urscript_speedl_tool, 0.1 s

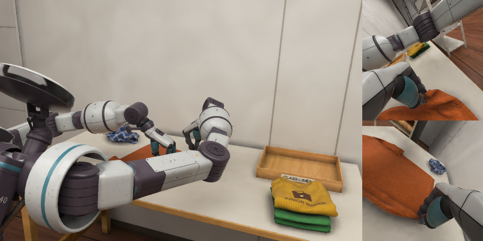R 80 633 1559, 12 99 2, -83 9 55, 0, tips 21 47 154, 31 63 155, 6 61 154. L -57 599 1281, 7 100 -1, -97 7 25, 0, tips 20 -47 154, 28 -65 155, 5 -61 153. Base. Camera 1487, 1 30 96, 100 -3 0

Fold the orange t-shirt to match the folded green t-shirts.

speedl(in_tool([0.001, 0.008, -0.011, 0.05, -0.01, 0.04]), a=5) # right
rq_move(255) # right
set_thumb([0.000, 0.000, 0.000]) # right
set_index([0.000, 0.000, 0.000]) # right
set_middle([0.000, 0.000, 0.000]) # right
speedl(in_tool([-0.007, 0.018, -0.011, 0.04, 0.01, 0.04]), a=5) # left
rq_move(255) # left
set_thumb([0.000, 0.000, 0.000]) # left
set_index([0.000, 0.000, 0.000]) # left
set_middle([0.000, 0.000, 0.000]) # left
set_base([0.000, 0.000, 0.00])
